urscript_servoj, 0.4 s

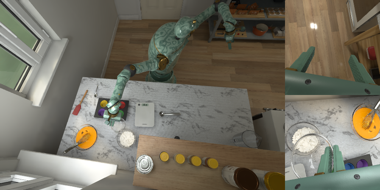R joints 48 128 -54 52 -95 86 -31, 140 -866 1111, 0 -49 -87, -83 -48 27, 6. L joints 149 64 -111 122 -121 101 34, 517 303 1047, 48 6 -87, 16 -99 2, 78. Torso joints 200. Base. Camera 489 -835 2055, -30 26 -92, 79 60 -8
servoj([0.8301, 2.2410, -0.9504, 0.9015, -1.6495, 1.4960, -0.5374]) # right
rq_move(241) # right
servoj([2.6055, 1.1210, -1.9312, 2.1302, -2.1142, 1.7598, 0.5899]) # left
rq_move(75) # left
set_torso([0.200])
set_base([0.000, 0.000, 0.0000])

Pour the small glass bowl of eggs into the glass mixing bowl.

servoj([0.8315, 2.2415, -0.9507, 0.9003, -1.6486, 1.4970, -0.5394]) # right
rq_move(252) # right
servoj([2.6064, 1.1215, -1.9309, 2.1317, -2.1145, 1.7607, 0.5905]) # left
set_base([0.037, 0.025, -0.0013])
